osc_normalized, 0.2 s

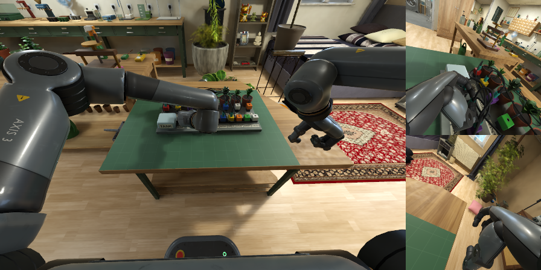R 391 -338 137, -1 0 -100, -20 -98 0, 28, tips 17 16 108, 27 77 109, 6 44 75, -13 40 67. L 635 42 68, 81 -20 -55, -12 -98 17, 0, tips 16 -36 107, 25 -56 109, 6 -45 64, -13 -42 57. Base. Head -1 47. Camera 129 -2 472, 68 -2 -74, -3 -100 0

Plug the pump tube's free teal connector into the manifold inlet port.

[0.000, 0.000, 0.000, 0.000, 0.000, 0.000, 0.42, 0.000, 0.000, 0.000, 0.000, 0.000, 0.000, 0.000, 0.000, 0.000, 0.000, 0.000, 0.000, 0.000, 0.000, 0.000, 0.000, 0.000, 0.000, 1.00, 0.012, -0.052, -0.051, -0.006, 0.051, -0.056, 0.000, 0.000, 0.000, 0.000, 0.000, 0.000, 0.000, 0.000, 0.000, 0.000, 0.000]
